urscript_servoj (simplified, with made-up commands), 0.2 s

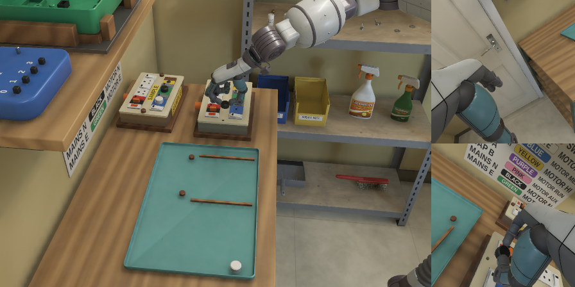R joints 82 71 -89 104 50 -45 49, 698 -423 128, 5 -1 -100, 100 1 5, 11, tips 24 35 134, 27 77 135, 9 56 79. L joints -3 54 41 123 64 -91 6, 459 576 290, 0 0 -100, -100 0 0, 119, tips 21 14 152, 30 -130 154, 6 -130 154. Torso joints 555. Base. Camera 580 802 953, 9 -77 -63, -99 -12 1
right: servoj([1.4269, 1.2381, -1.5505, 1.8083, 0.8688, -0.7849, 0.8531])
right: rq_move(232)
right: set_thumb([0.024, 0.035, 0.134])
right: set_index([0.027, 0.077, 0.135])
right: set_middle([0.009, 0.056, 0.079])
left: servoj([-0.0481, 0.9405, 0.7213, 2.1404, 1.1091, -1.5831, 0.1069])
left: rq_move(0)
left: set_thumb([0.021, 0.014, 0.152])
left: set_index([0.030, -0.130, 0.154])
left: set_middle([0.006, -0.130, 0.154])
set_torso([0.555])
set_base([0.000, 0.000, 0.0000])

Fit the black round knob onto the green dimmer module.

right: servoj([1.4184, 1.3174, -1.5597, 1.7666, 0.9606, -0.7005, 0.7256])
right: rq_move(255)
right: set_thumb([0.024, 0.040, 0.132])
right: set_index([0.028, 0.072, 0.133])
left: servoj([-0.0488, 0.9416, 0.7193, 2.1400, 1.1079, -1.5836, 0.1074])
